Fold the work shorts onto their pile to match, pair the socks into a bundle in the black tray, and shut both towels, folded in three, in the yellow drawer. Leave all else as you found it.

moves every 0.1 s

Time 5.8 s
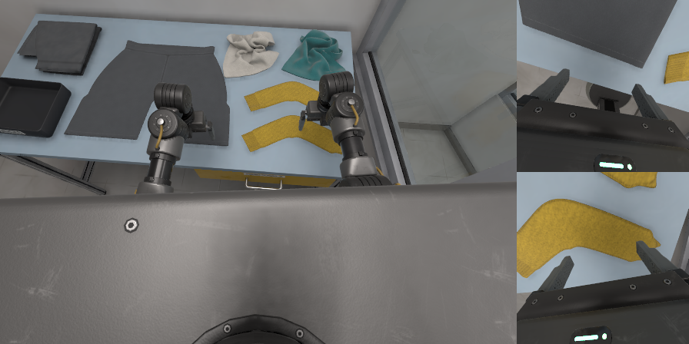C570 R554691356500600500600500503110e562636279 L448683342500600500600500503110e439640266 E498570

hold
E510493
E535478
E565459
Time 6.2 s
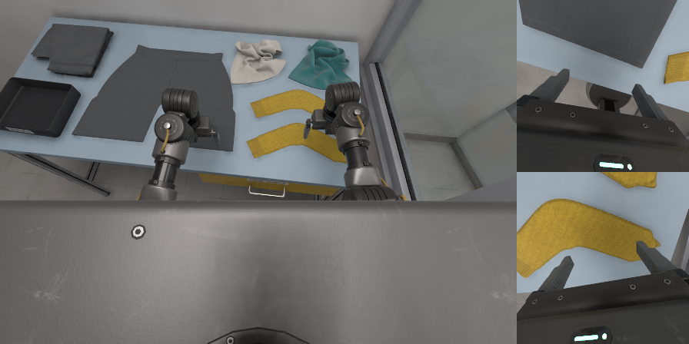C568 R562691352500600500600500496110e565637274 L456684345500600500600500496110e441640269 E502568

E586446
E585446
E563460
hold
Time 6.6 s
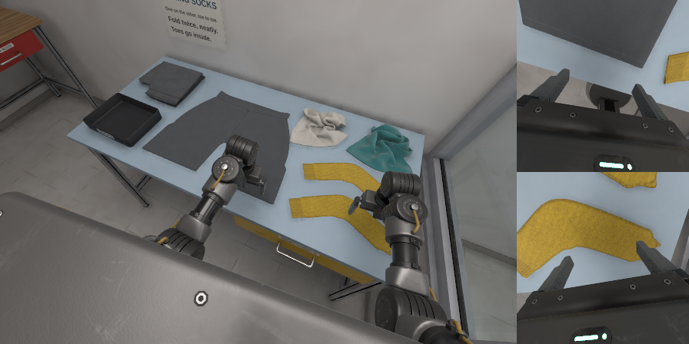C556 R597695324500600500594500465110e575640249 L493688351500600500594500465110e456644283 E520556

hold
hold
hold
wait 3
E500486
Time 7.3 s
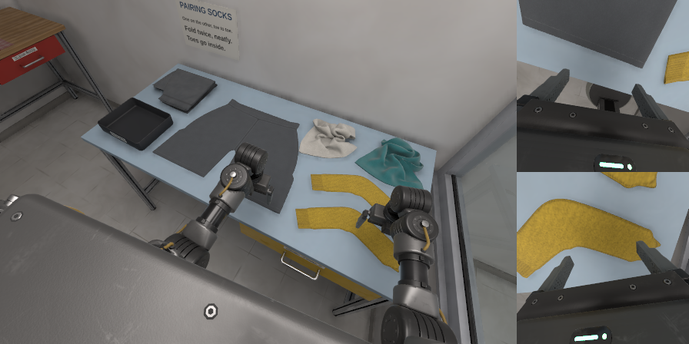C555 R599695321500600500593500462110e575641247 L497688351500600500593500462110e457644284 E522555

E500458
E500425
E500402
E500399
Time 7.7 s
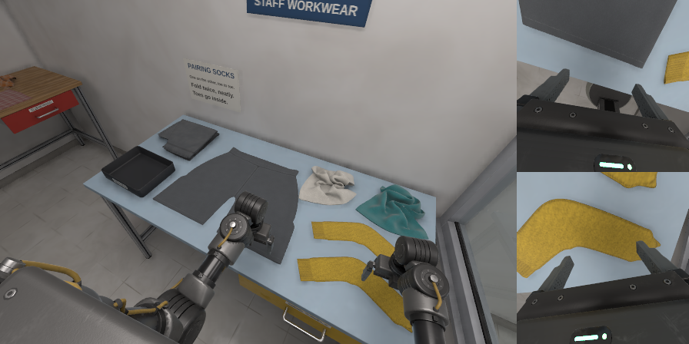C542 R599700319500600500593500462110e575646245 L496693349500600500593500462110e457649282 E522541

E500418
hold
hold
hold
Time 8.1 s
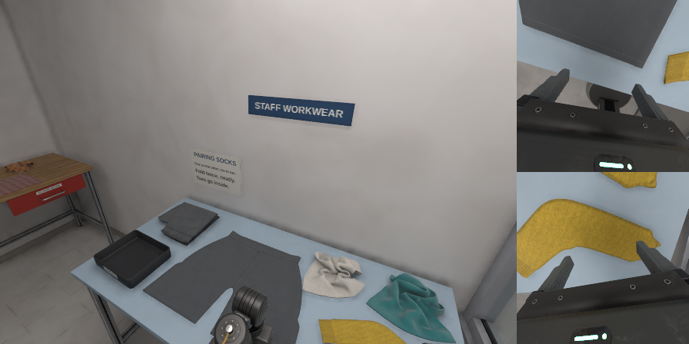C526 R599707318500600500593500463110e575652244 L496699348500600500593500463110e457655281 E522525

hold
hold
hold
hold
B503500500
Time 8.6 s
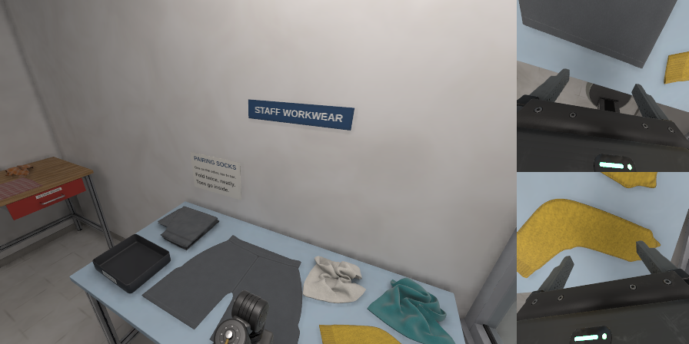C525 R599707318500600500593500463110e575652244 L496699348500600500593500463110e457656281 E522525

B513500500
B528500500
B542500500
B553500500
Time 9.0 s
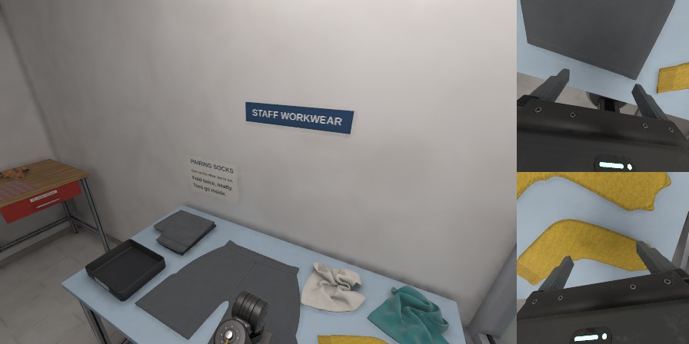C525 R599706319500600500593500463110e575652243 L497699348500600500593500463110e457656280 E522525

B557500500
B555500500
B545500500
B532500500
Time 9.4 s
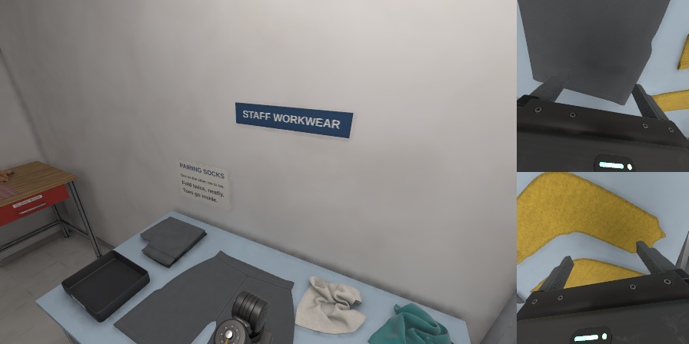C525 R599707318500600500593500463110e574652241 L496700347500600500593500463110e456656278 E522525

B516500501
B505500506
B503500515
B505500528
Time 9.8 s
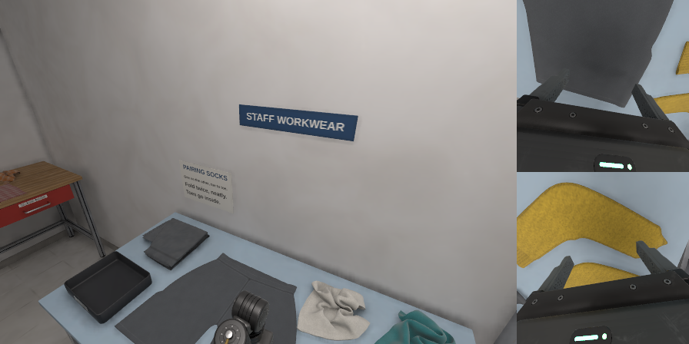C525 R599706319500600500593500463110e576652245 L496699348500600500593500463110e458656283 E522525

R499500502 L499501501 B508500541
L499502503 B511501552
R499501503 B514501561
B515501568
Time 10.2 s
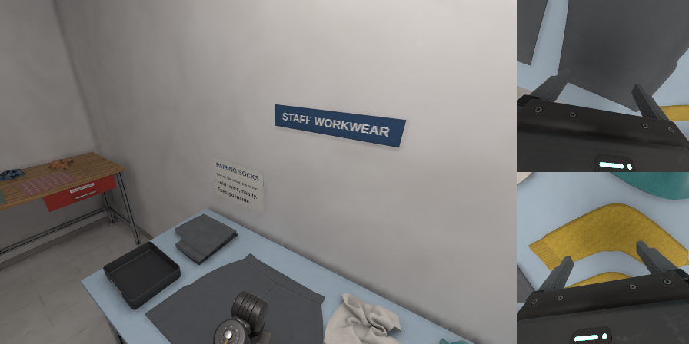C525 R599707318500600500593500463110e575652241 L496699348500600500593500463110e458656281 E522525

L499499499 B516501575
R499499500 B517501579
L499500500 B519502583
B518501582
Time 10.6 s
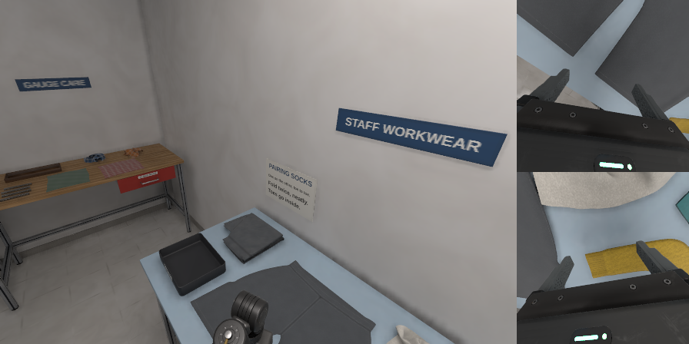C525 R599707319500600500593500463110e575652245 L496699348500600500593500463110e457656282 E522525

B518501581
B517501577
B516501572
B514501564
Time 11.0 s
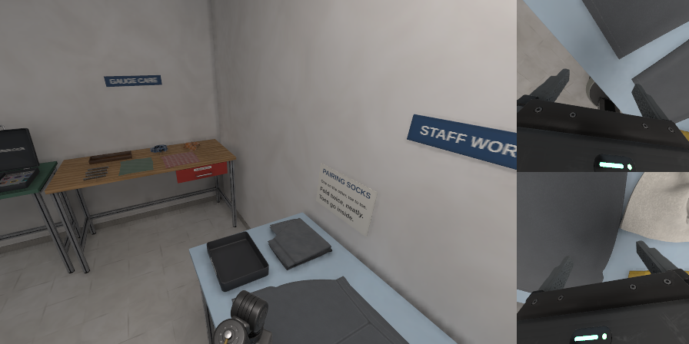C525 R599707319500600500593500463110e576652242 L496699348500600500593500463110e458656281 E522525

B513501557
B510501544
R501500499 B508501534
L501499499 B505500521
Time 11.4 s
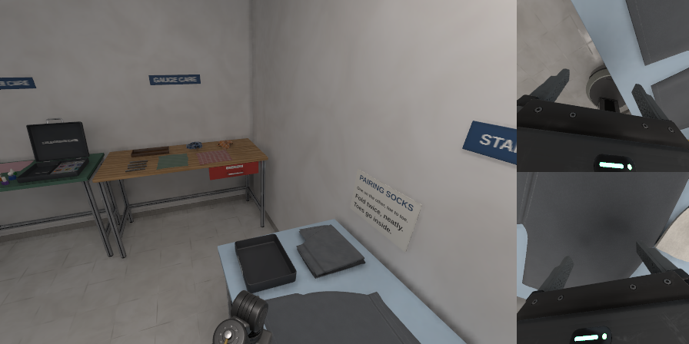C525 R599707318500600500593500463110e576652243 L496700348500600500593500463110e458656281 E522525

R501499498 B502500510
R501500498 L502499499
R501500498
hold
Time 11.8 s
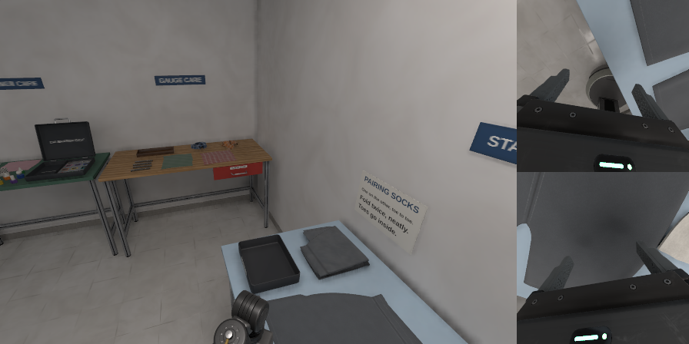C525 R599707318500600500593500463110e575652245 L496699348500600500593500463110e457656282 E522525

hold
hold
E492506
E468522
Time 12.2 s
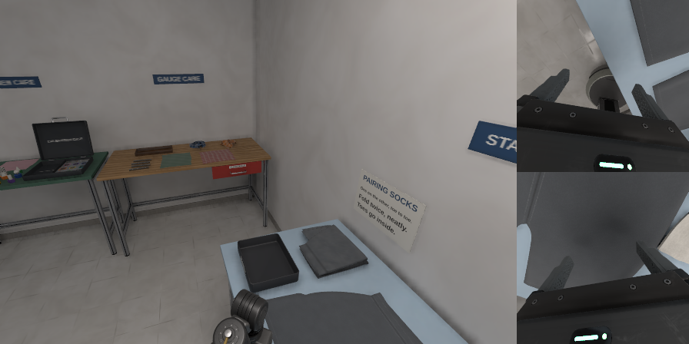C526 R598707320500600500593500464110e575652245 L495699348500600500593500464110e456655281 E521526

E435545
E402567
E381582
E378584
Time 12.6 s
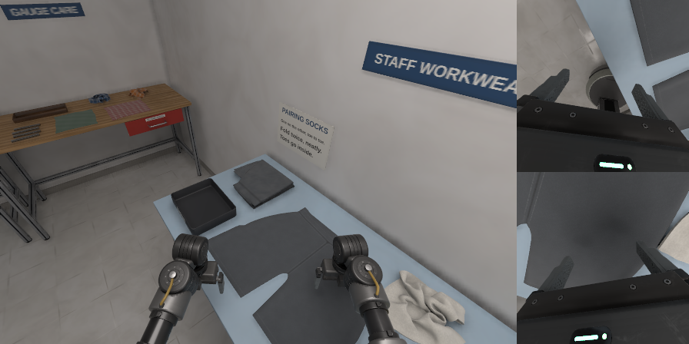C541 R556701350500600500600500502110e563646272 L450693337500600500600500502110e440650261 E499541

E392575
E424552
hold
hold
